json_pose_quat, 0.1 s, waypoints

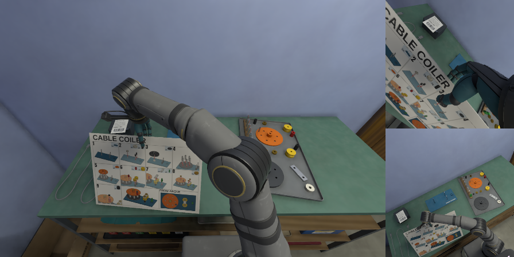R 423 324 253, -32 0 -95, 95 0 -32, 44, tips 13 11 105, 18 68 105, 3 67 105. Base. Camera 23 158 675, 74 -1 -67, -2 -100 0
{"arm": {"position": [0.423, 0.324, 0.253], "rotation": [0.115, -0.699, -0.696, 0.117], "gripper": 0.044, "thumb": [0.013, 0.011, 0.105], "index": [0.018, 0.068, 0.105], "middle": [0.003, 0.067, 0.105]}, "base": [0.000, 0.000, 0.000]}

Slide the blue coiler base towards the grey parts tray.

{"arm": {"position": [0.424, 0.324, 0.255], "rotation": [0.110, -0.700, -0.697, 0.112], "thumb": [0.013, 0.011, 0.104], "middle": [0.003, 0.068, 0.105]}, "base": [0.000, 0.001, 0.000]}
